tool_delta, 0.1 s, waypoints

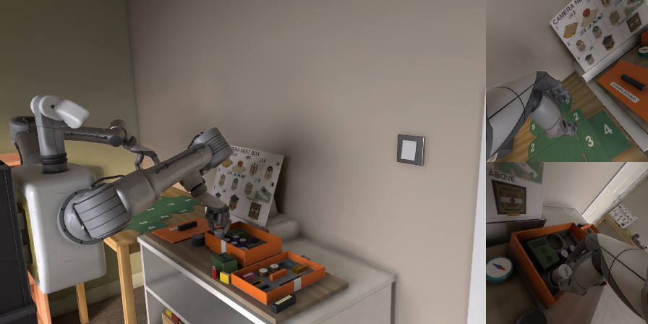R -111 571 1472, 1 100 0, 90 -1 -44, 18, tips 15 28 134, 16 75 135, 7 49 68, -11 47 60. L -430 429 1802, 0 100 0, -83 0 -56, 54, tips 13 -16 134, 25 -86 135, 6 -86 135, -11 -87 131. Base. Camera 665, -1 21 98, 100 4 0

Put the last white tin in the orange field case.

R500500502500500500485t501517496i502485496m500500500r500500500 L500499500500501500501t500500500i500500500m500500500r500500500 B500500500
